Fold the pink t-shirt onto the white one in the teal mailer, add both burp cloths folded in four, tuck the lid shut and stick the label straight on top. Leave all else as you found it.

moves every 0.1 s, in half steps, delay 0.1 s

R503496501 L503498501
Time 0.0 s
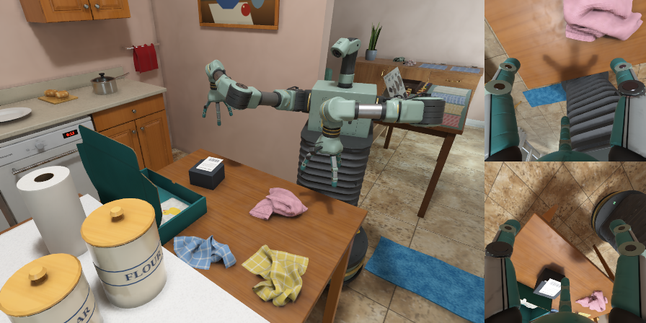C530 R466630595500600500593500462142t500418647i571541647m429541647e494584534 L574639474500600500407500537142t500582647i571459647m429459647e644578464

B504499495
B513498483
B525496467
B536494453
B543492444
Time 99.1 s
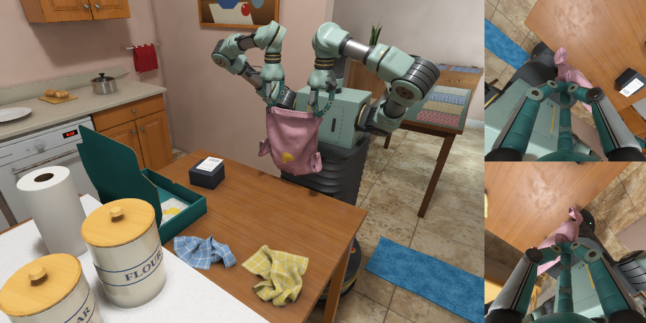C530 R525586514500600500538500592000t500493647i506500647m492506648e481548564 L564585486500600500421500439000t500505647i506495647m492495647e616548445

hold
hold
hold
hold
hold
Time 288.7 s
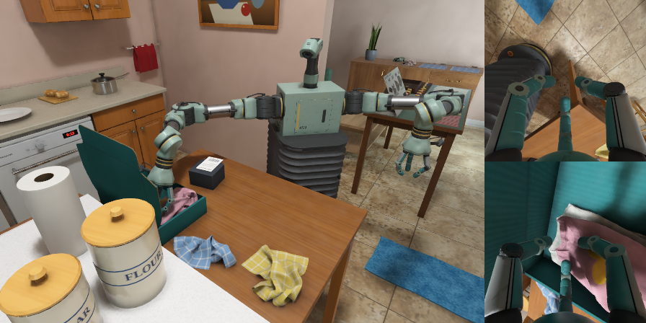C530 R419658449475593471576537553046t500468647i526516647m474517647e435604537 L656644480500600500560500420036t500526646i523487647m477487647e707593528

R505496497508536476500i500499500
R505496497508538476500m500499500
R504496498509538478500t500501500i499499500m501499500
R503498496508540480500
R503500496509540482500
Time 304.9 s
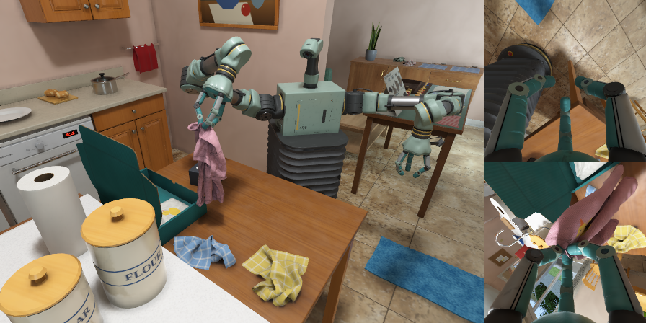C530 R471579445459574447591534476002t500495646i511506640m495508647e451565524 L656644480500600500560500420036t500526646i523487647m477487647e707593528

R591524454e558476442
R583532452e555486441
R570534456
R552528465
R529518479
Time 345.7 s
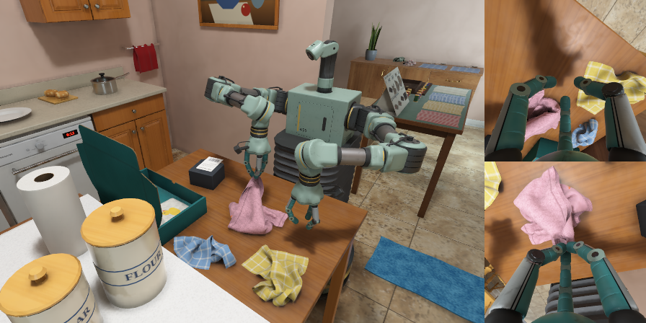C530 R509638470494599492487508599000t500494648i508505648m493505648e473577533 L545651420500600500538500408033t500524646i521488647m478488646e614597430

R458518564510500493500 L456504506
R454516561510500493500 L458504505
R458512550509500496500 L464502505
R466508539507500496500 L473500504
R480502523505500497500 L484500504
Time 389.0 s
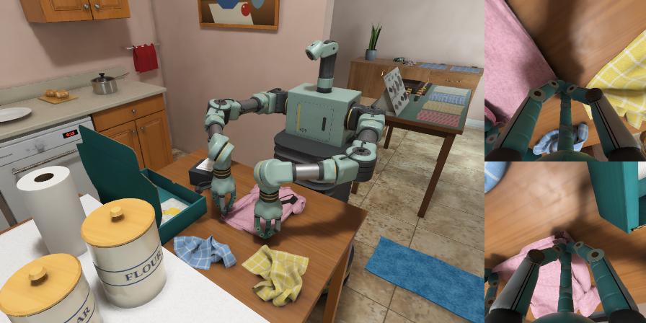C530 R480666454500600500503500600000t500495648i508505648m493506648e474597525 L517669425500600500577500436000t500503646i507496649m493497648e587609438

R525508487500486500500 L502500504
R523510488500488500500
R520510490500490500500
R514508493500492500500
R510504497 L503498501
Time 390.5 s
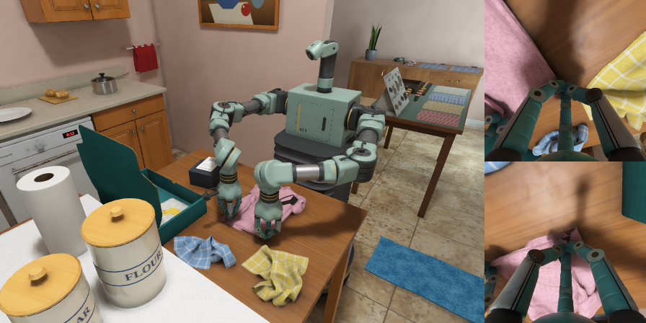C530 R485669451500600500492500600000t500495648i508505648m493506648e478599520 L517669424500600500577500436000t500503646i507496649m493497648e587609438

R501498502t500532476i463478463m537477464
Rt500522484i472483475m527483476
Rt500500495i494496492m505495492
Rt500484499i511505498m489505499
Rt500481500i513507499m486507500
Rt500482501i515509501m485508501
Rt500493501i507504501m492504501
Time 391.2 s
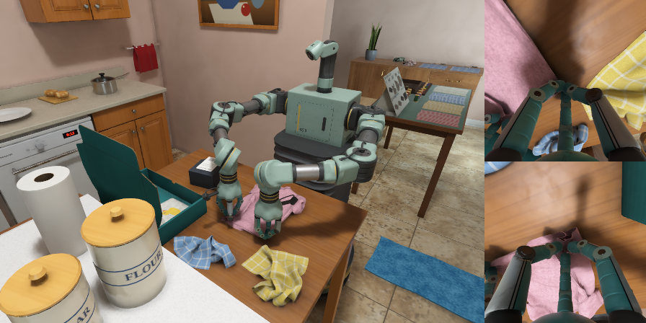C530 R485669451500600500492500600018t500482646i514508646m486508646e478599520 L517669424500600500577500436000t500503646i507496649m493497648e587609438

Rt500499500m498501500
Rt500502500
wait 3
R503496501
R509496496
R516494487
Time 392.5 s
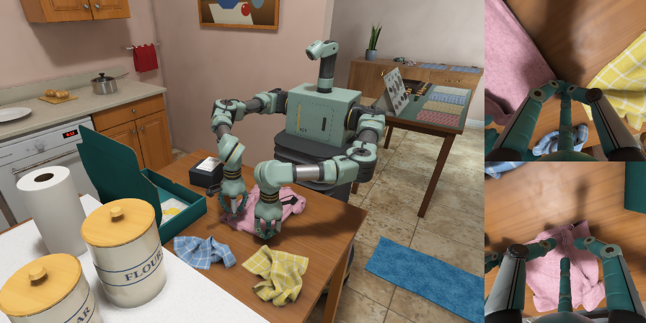C530 R489663449500600500493500600033t500476647i521512646m479512646e480596519 L517669424500600500577500436000t500503646i507496649m493497648e587609438

R520464557500508500500
R523474564500508500500
R525480568500508500500
R525486568500508500500
R526488570500508500500
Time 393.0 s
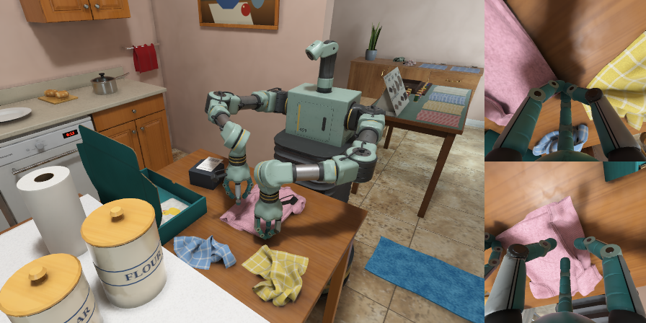C530 R493657460500600500499500600033t500476647i521512646m479512646e473590527 L517669425500600500577500436000t500503646i507496649m493497648e587609438

R526490570502508499500
R526492570502508499500
R528494569502508499500
R530498568500508500500
R530502568500508500500
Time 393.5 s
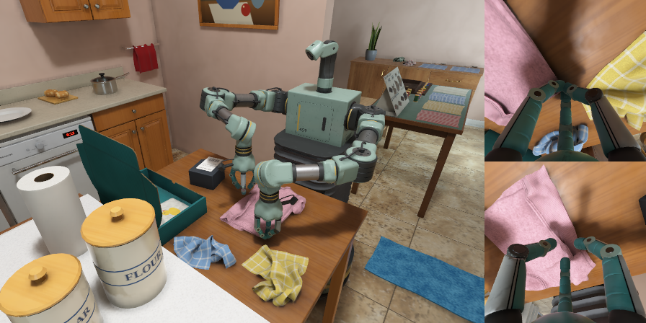C530 R499655474500600500505500600033t500476647i521512646m479512646e467588536 L517669425500600500577500436000t500503646i507496649m493497648e587609438

R530504568
R530508565502506499500
R532510564502506499500
R534514563502508499500
R533516562500508500500
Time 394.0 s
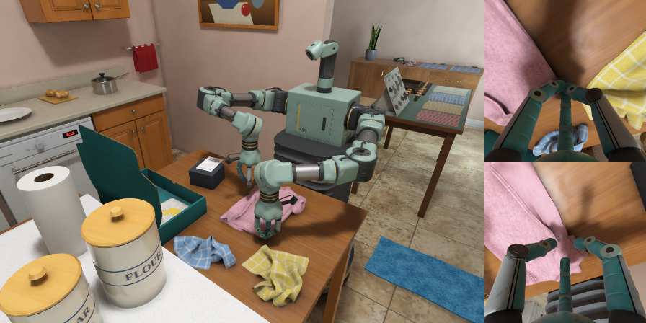C530 R505657487500600500509500600033t500476647i521512646m479512646e463589542 L517669425500600500577500436000t500503646i507496649m493497648e587609438

R529516553
R521514541500504500500
R513508527
hold
hold
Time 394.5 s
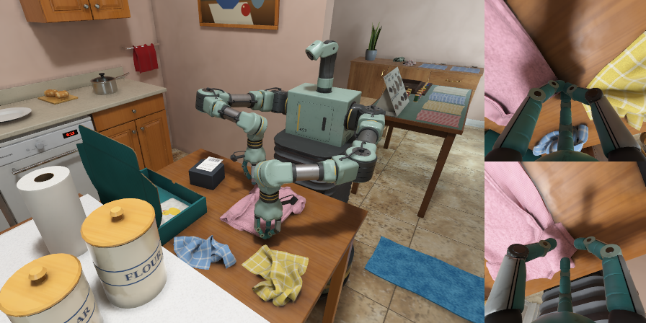C530 R509660496500600500513500599033t500476647i521512646m479512646e461592546 L517669425500600500577500436000t500503646i507496649m493497648e587609438

hold
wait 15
R501502502
R497506504
R496514506500498500500
R496520509500496500500
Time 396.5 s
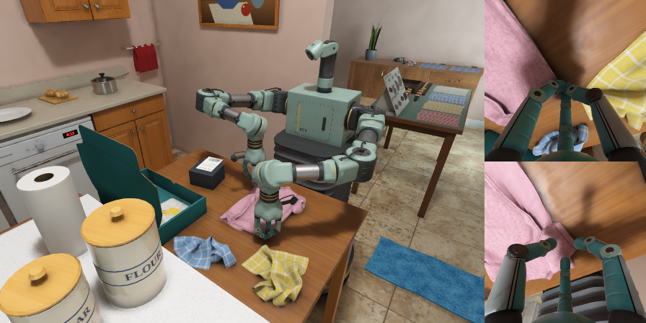C530 R509661497500600500513500599033t500476647i521512646m479512646e460592546 L517669425500600500577500436000t500503646i506496649m493497648e587609438

R496524509
R495526507500496500500
R496526506500494500500
R497528504500494500500
R499528503500494500500
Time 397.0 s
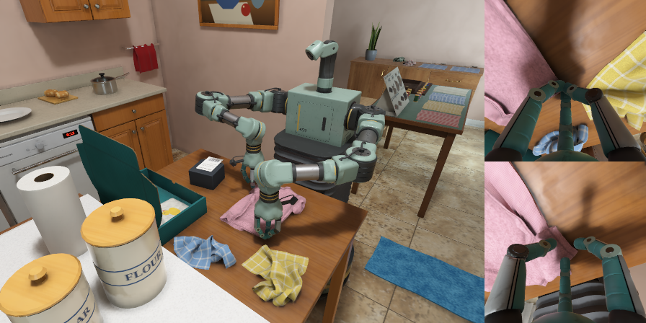C530 R508666498500600500510500600033t500476647i521512646m479512646e459595547 L517669425500600500577500436000t500503646i506496649m493497648e587609438

R501528502
R501522502500496500500
R501518502
hold
hold
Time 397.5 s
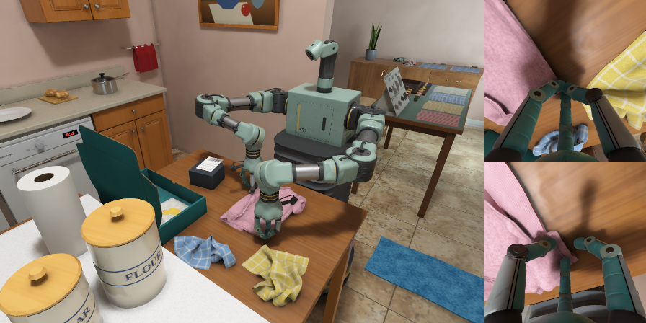C530 R508672498500600500507500600033t500476646i521512646m479512646e459599547 L517669425500600500577500436000t500503646i506496649m493497648e587609438

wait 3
Rt500504500i496498500m504498500
hold
Rt500504500i496498500
Rt500504500i496498500m504498500
R503498501t500504500i496498500m504498500
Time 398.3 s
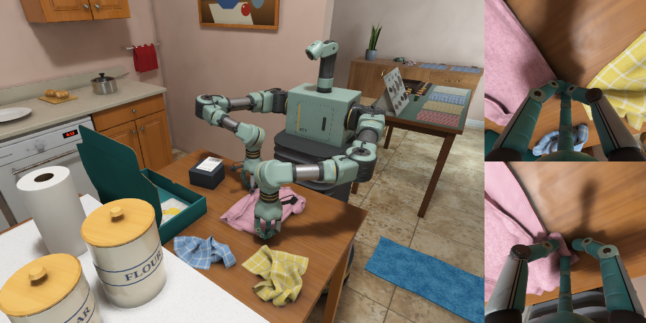C530 R508672498500600500507500600025t500480646i518510647m482510646e459599547 L517669425500600500577500436000t500503646i506496649m493497648e587609438

Rt500504500i496497500m504498500
Rt500504500i496497500m504497500
Rt500504500i496497500m504497500
Rt500505500i495498500m504497500
Rt500505500i495498500m504497500
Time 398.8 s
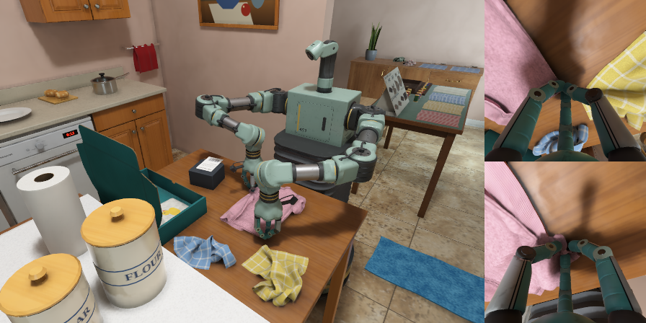C530 R508672498500600500507500600013t500486646i512507647m487507647e459599547 L517669425500600500577500436000t500503646i506496649m493497648e587609438

Rt500505500i495497500m505497500
Rt500505500i495497500m505497500
Rt500505500i495497500m505497500
Rt500507499i494496499m506496499
Rt500502498i493496498m503498498 Lt500472479
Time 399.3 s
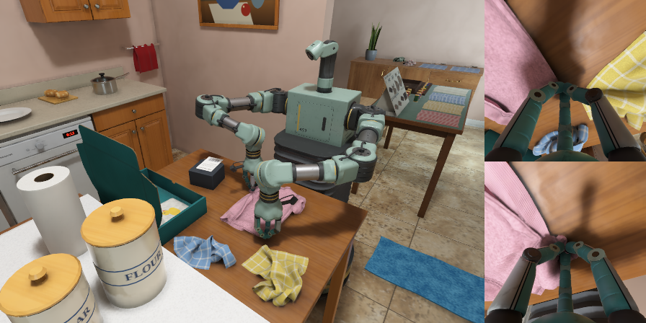C530 R508672498500600500507500600003t500490648i508505648m491505648e459599547 L517669425500600500577500436000t500502646i505495648m494496648e587609438

Rt500509495i490494494m510494494
Rt500521488i476486482m525486482
Rt500531480i465480468m536480469
Rt500534476i462478461m539478462
Rt500533476i463478462
Ri463478462
Rm538477463
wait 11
R501492502
R503482501
R504466500
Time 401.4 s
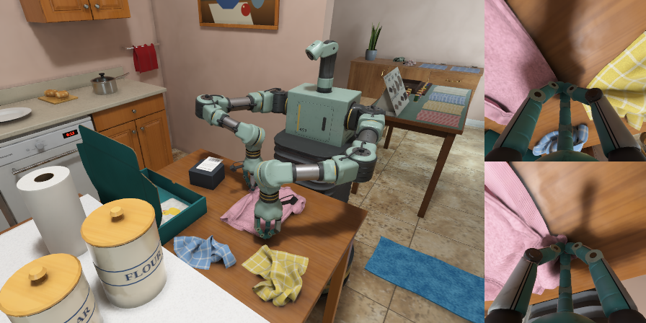C530 R508672498500600500507500600000t500492648i505504648m492505648e459599547 L517669425500600500577500436000t500502646i505495648m494496648e587609438

R508454498
R513446494
R515446490
R520448486
R523452484
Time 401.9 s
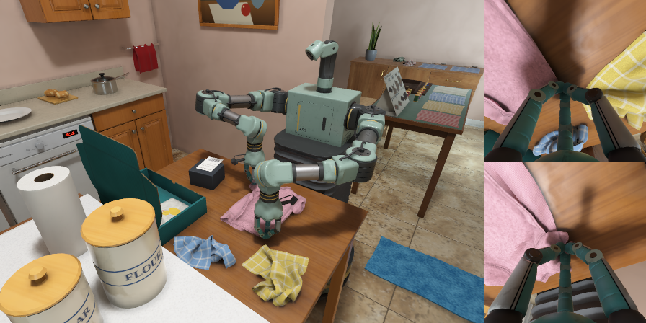C530 R509663497500600500507500600000t500492648i505504648m492505648e460594546 L517669425500600500577500436000t500502646i505495648m494496648e587609438

R529460479
R536468473500502500500
R540478469500504500500
R542484468500506500500
R542494468500506500500
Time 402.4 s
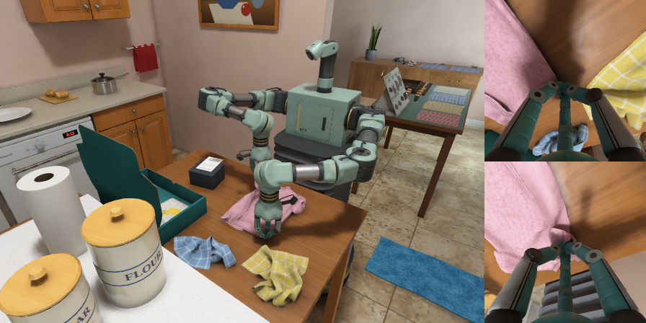C530 R515656492500600500508500600000t500492648i505504648m492505648e464589540 L517669425500600500577500436000t500502646i505495648m494496648e587609438

R542502468
R540512469498506501500
R538520470
R536528473500504500500
R534532474500504500500
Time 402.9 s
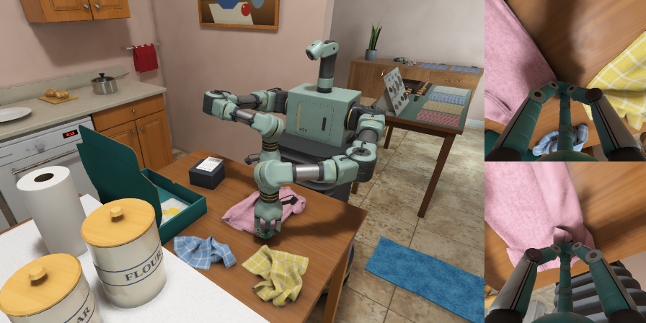C530 R523658485500600500512500599000t500492647i505504648m492505648e470590531 L517669425500600500577500436000t500502646i505495648m494496648e587609438

R531538478
R528538479
R521536485
R515528490
R509518496
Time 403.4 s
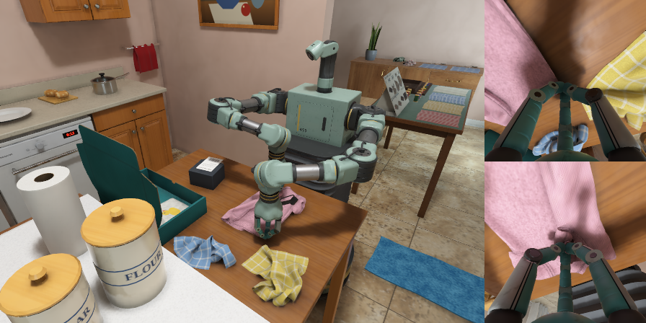C530 R529666480500600500513500599000t500492647i505504648m492505648e475596524 L517669424500600500577500436000t500502646i505495648m494496648e587609438

hold
hold
hold
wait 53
R504498498 L502496504503500501500
R507500496 L501496502504500504500
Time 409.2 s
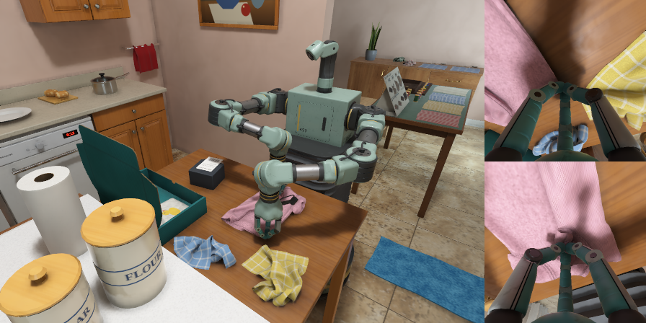C530 R530668479500600500513500599000t500492647i505504648m492505648e476597523 L517669424500600500577500436000t500502646i505495648m494496648e587609438

R510500493 L503496501507500510500
R513502491 L503496501509500513500
R516502487 L503494501511500517500
R518504487 L503494501513500516500
R515504490 L503494501512500514500
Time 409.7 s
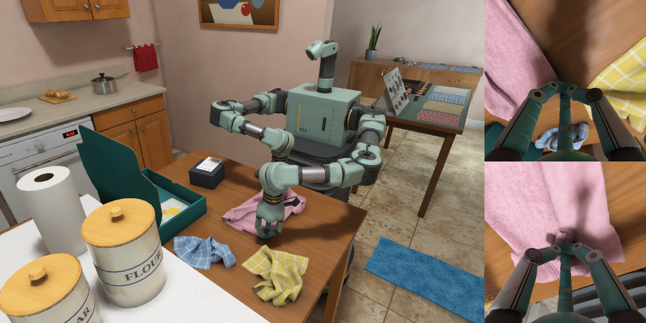C530 R532668477500600500513500599000t500492647i505504648m492505648e478598521 L517669424492600505577510436000t500502646i505495648m494496648e590611437

R512502492 L503496501508500512500
hold
hold
L500496504
hold
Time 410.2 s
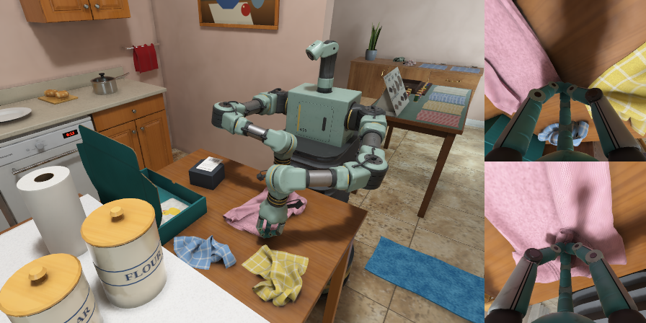C530 R534669476500600500513500599000t500492647i505504648m492505648e480599519 L517668425486599510576517437000t500502646i505495648m494496648e594614435

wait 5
Rt500527481i468480469m533480470
Rt500508492i488492487m514491487
Rt500487498i511505497m491504497
Rt500481500i518510499m484509499
Rt500478501i521512501m481511501
Rt500488501i513508502m487508502
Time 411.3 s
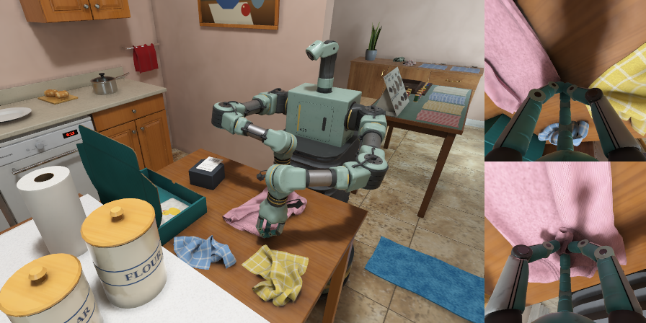C530 R533669476500600500513500599024t500478646i516510645m483510645e480599519 L517668425486599510576517437000t500502646i505495648m494496648e594614435

Rt500497500i505503501m495503501
hold
Rt500502500i499499500m501499500
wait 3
R504498500 L501498502503500501500
R513500494 L503496501505500506500
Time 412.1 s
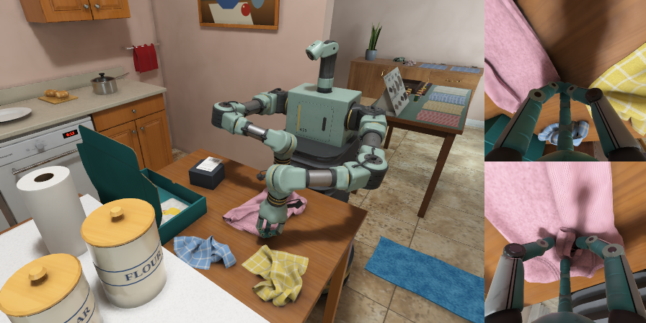C530 R534669476500600500513500599040t500472646i524514647m475514647e480599519 L517668425486599510576517437000t500502646i505495648m494496648e594614435

R521496487500498500500 L503496501511500513500
R528488484500494500500 L504496500514500520500
R529474486500488500500 L504496500515500521500
R524460490499484498500 L504496503515500521500
R521458494499478498500 L504496503513500516500
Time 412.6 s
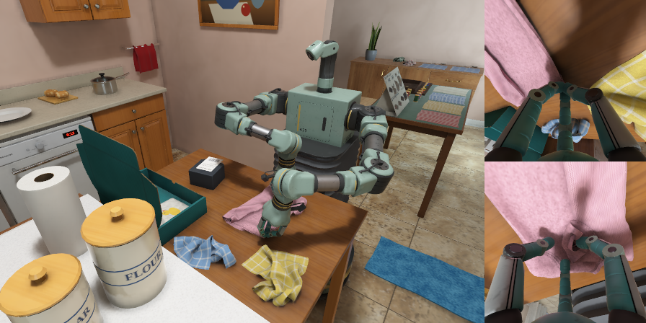C530 R538667473500600500509500600040t500472646i524514647m475514647e483598516 L517668424476595518573530439000t500502646i505495648m494496648e598617434

R521464494500470500500 L502496504509500513500
R523474493498464501500 L501496502507500510500
R527480491498462501500
R530486489500460500500 L501496502505500506500
R530488489500462500500 L500496504505500506500
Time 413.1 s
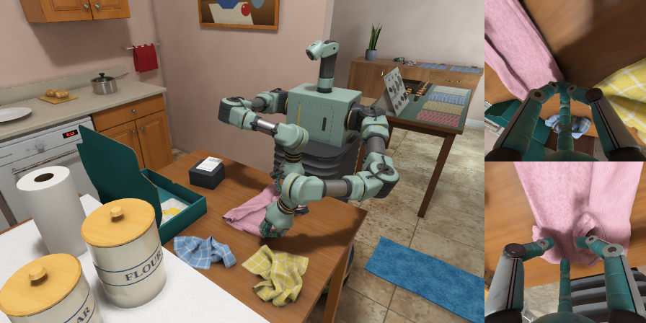C530 R543661471500600500487500599040t500472646i524514647m475514647e487592514 L518668424469592524570539441000t500502646i505495648m494496648e602620433

R532490488500460500500
R530490489500460500500 L501498502503500505500
R530492489500460500500 L501496502503500505500t500491494i485511488m517510488
R529494490500462500500 L501496502503500505500t500494496i488509491m513507491
R527498491499462498500 Lt500496497i490507493m511506493
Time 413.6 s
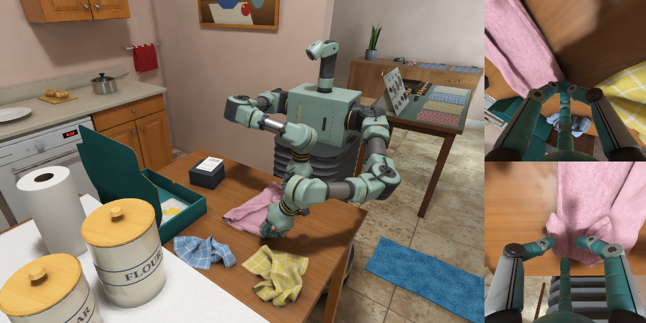C530 R549660468500600500460500592040t500472646i524514647m475514647e493590510 L517668424465590527569544442000t500504646i506495649m493496648e604622433

R524500490499462498500 L500498504502500504500t500495496m512505493
R522502491499460498500 Lt500499498i494503496m507502496
R522504491498460501500
R522506491498462501500 Lm506502497
R522510491498462501500 Li494502497
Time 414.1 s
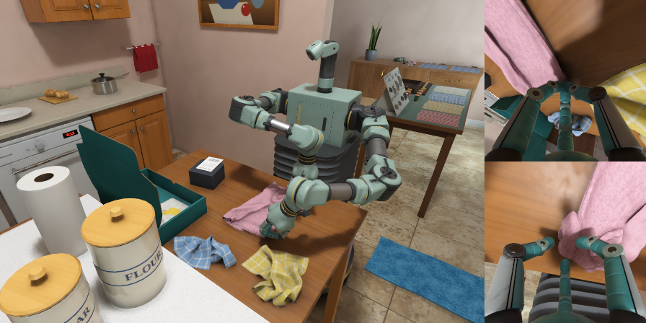C530 R554660465500600500436500577040t500472646i524514647m475514647e498589507 L517668425463589528568546443000t500506645i507495648m492496648e605623433

R519510493500464500500 L501496502501500502500
R515510495500470500500 Lt500498499m506501497
R510506497500480500500
hold
hold
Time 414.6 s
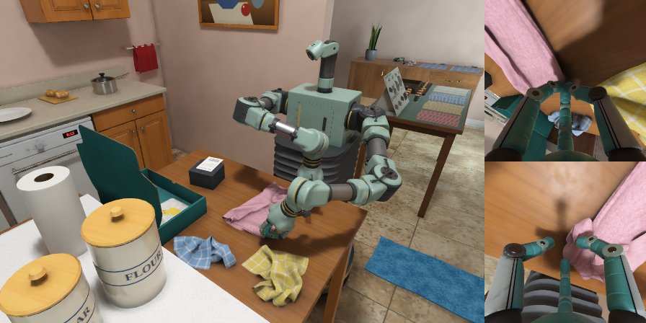C530 R557663463500600500421500562040t500472646i524514647m475514647e502590505 L517668424463588528568547443000t500506645i506495648m492496648e605623433

Li495502497
hold
hold
Lt500499499
hold
hold
L498496505
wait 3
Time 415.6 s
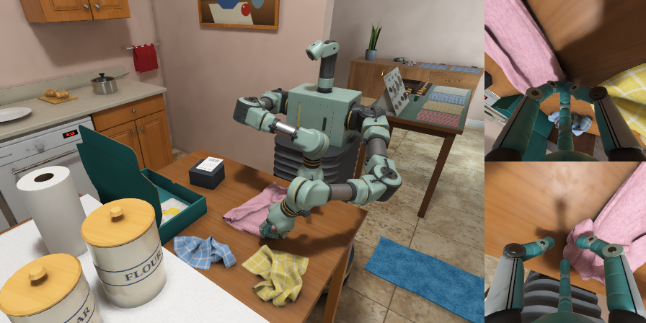C530 R557663463500600500421500561040t500472646i524514647m475514647e502590505 L517668425463588528568547443000t500506645i507495648m492496648e605623433

hold
R499502503500496500500
R496506502500492500500
R493514504500488500500e493522499
R491520504500486500500e491524500
R491524504500486500500
R496526504500486500500
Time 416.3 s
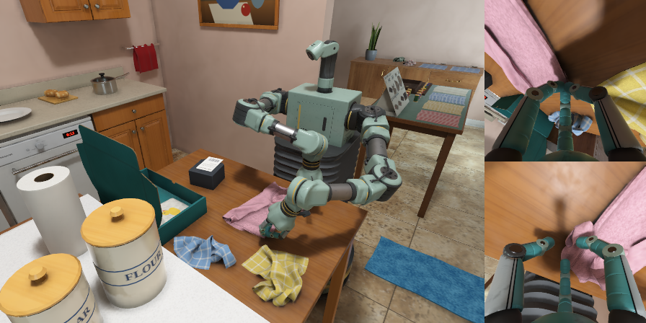C530 R557665463500600500418500557040t500472646i524514647m475514647e502592505 L517667425463588528568547443000t500506645i507495648m492496648e605623433

R497526504500488500500
R499526503 Lm505501497
R499522503499494498500 L501498502
R499518503 Lt500499499
hold
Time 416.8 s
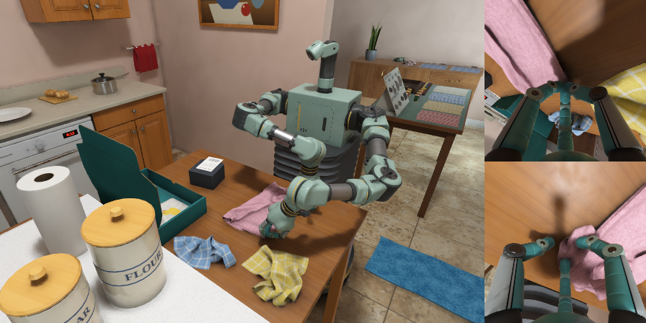C530 R556671463500600500414500550040t500472646i524514647m476514647e501595504 L517668425463588528568547443000t500506645i507495648m492496647e605623433

hold
hold
hold
Rt500504500i497498500m504498500
Rt500505500i496498500
Rm504498500
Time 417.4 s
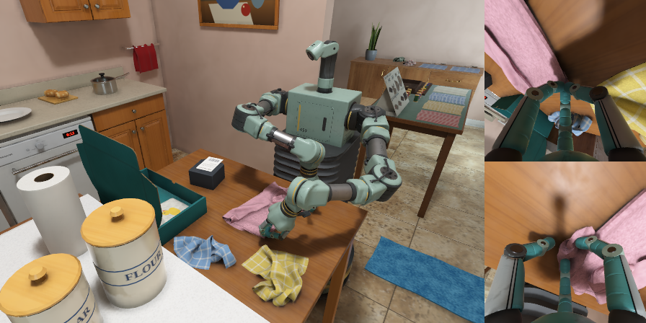C530 R556672463500600500413500550036t500474646i523513646m477513647e501596504 L517668425463588528568547443000t500506645i507495647m492496647e605623433

Rt500505500i496498500m504498500
Rt500505500i496498500m504498500
Rt500505500i496498500m504498500
Rt500505500i496498500m505497500
Rt500505500i496498500m505497500
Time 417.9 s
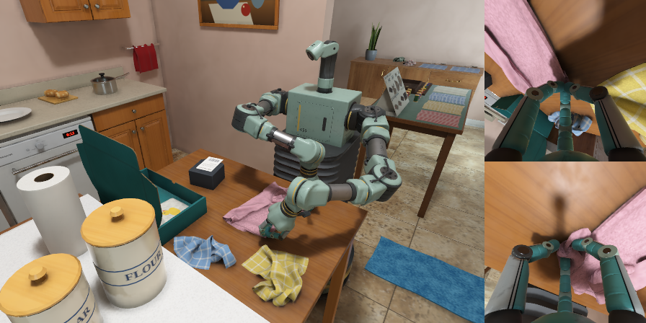C530 R556672463500600500413500550023t500482646i518510646m482510647e501596504 L517668425463588528568547443000t500506645i507495647m492496647e605623433

Rt500505500i496498500m505497500
Rt500505500i496498500m505497500 Lt500493497i486508493m513505494
Rt500505500i496498500m505497500 Lt500482490i473516480m526513481
Rt500505500i496498500m505497499 Lt500473481i463521464m536520466
Rt500505500i496497500m506497499 Lt500472480i463522462m537520464
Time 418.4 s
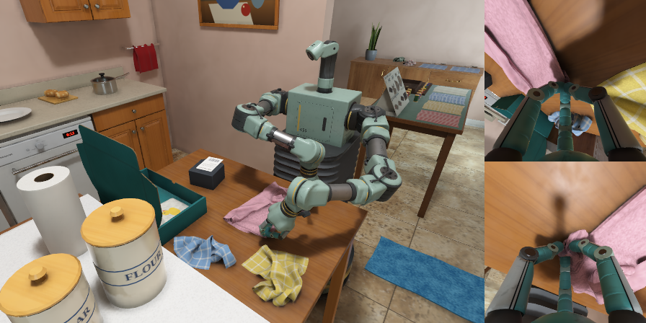C530 R556672464500600500413500550010t500489647i513508647m488506648e501596504 L517668425463588528568547443000t500504644i505495647m494496647e605623433

Rt500506500i496497500m506497499
Rt500506499i495497500m506496499 Lm537521464
Rt500507499i495497500m503498499 Lt500474481m537522464
Rt500509495i491495495m511493494 Li463524462
Rt500521488i477487484m525485482
Rt500531478i466480470m537478467 Lt500473481i463525462m538523463
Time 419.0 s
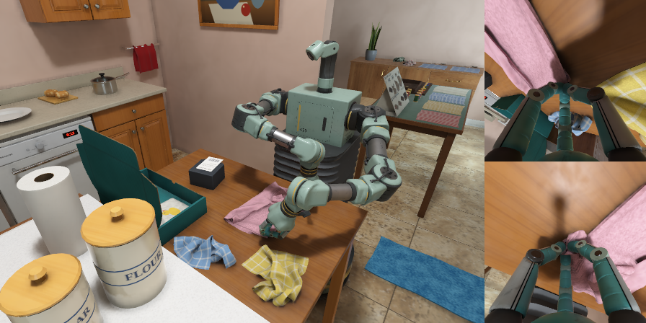C530 R556672463500600500413500550005t500492648i510506647m491507649e501596504 L517668425463588528568547443000t500502644i504494647m494496647e605623433

Rt500533475i464479466m539476462
Rm538476463
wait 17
R497494504 L500496504499500498500
R496484504498502501500 L498494505498500496500
R493472508498504501500 L497492508497500495500
R489462510500506500500 L496488509494500492500
R487456513500506500500 L492486511493500490500
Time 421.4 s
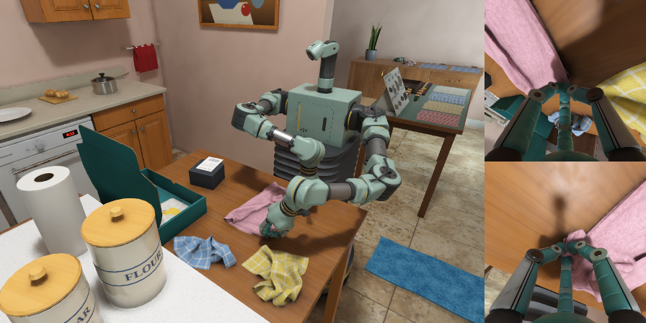C530 R555670464500600500414500550003t500493648i509506647m492506648e500595505 L517667425464589528568545443000t500502645i504494648m494496648e604622433

R483456515500508500500 L488482513490500489500
R480458519 L487478515490500489500
R477460521500506500500 L484478517490500489500t500480486i472519473m530518474
R473462522500506500500 L482476518492500488500t500485490i477516480m524514481
R470466524500508500500 L479480520491500487500t500490493i483512486m519511486
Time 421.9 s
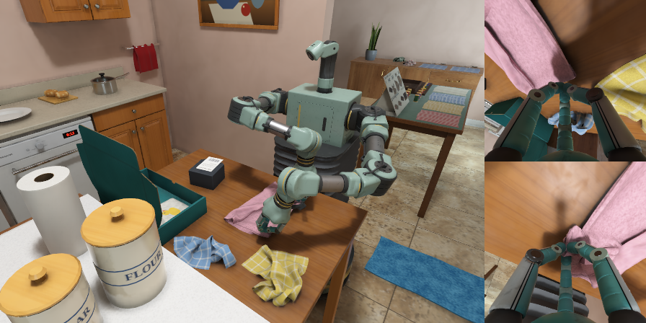C530 R552662467500600500416500554003t500493648i509506647m492506648e497589508 L515664427470593522571537440000t500503645i504494648m494496648e600618434

R469472527500508500500 L476482523490500485500t500494496i488508491m513507491
R467476528500508500500 L474484524488500486500t500500499i496504497m505503497
R465480529500506500500 L474486524487500484500i496503497m505502497
R464484531500506500500 L474488524487500484500
R464490531500508500500 L474492524487500484500
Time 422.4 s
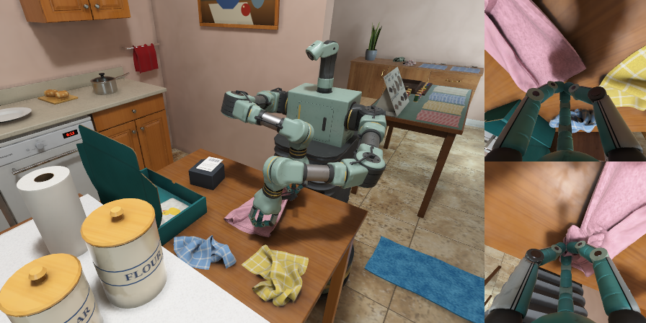C530 R546657471500600500419500559003t500493648i509506647m492507648e490585513 L511661430480597516574526438000t500505645i506494648m493495648e591612436

R464496531500508500500 L473496522488500486500
R463502530500508500500 L473500522489500487500
R463510530501508502500 L475502521489500487500
R465516529501508502500 L479506520489500487500t500499499
R467520528500510500500 L479508520490500489500
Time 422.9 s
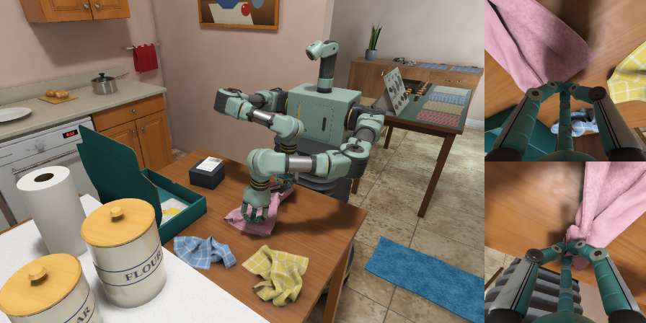C530 R538656477500600500422500563003t500493648i509506647m492507648e483585519 L505661434490599508576513437000t500505645i506494648m493495648e581607441

R469522527500508500500 L480512519491500491500
R471524526500508500500 L480516519493500490500
R473528522500506500500 L482520518494498492500
R475530521500506500500 L484522517495500494500
R480528519 L487520515496500496500
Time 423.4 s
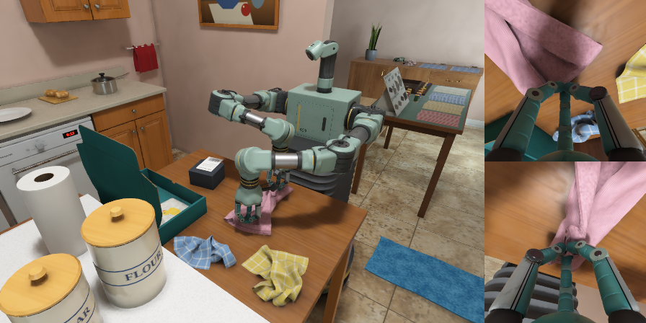C530 R531661482500600500426500567003t500493648i509506647m492507648e477588524 L501664438497600502577503436000t500506645i506495648m493495648e573607447

R487522513500504500500 L490518512496500496500
R493512508 L495510507
hold
hold
hold
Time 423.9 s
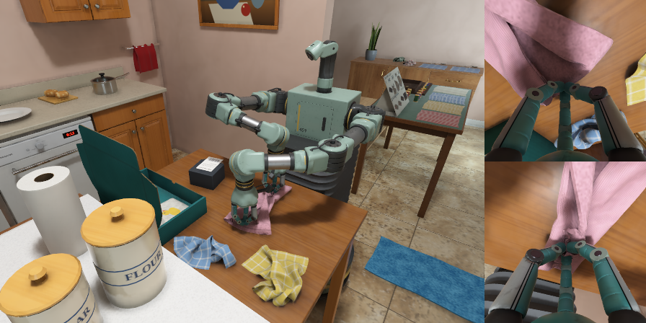C530 R528666485500600500428500569003t500493648i509506647m493507648e474591526 L499668439500600499577500436000t500506645i506495648m493495648e569608450

hold
hold
hold
L505498502
R503498501
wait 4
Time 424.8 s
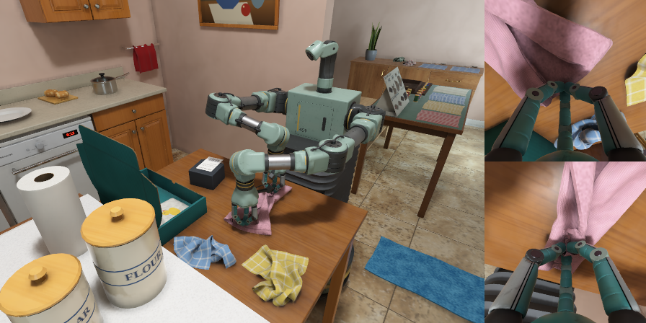C530 R528666485500600500428500569003t500493648i509506647m493507648e474591526 L499668439500600499577500436000t500506645i506495648m493495648e569608450

L504490500m505501497
L507482501500502500500t500505500i500500498m500498498
L513470498500504500500t500516501i510494500m490492500
L519464497500508500500t500522501i517491500m483489500
L529466495500510500500
L537476493500512500500i510495500m490495500
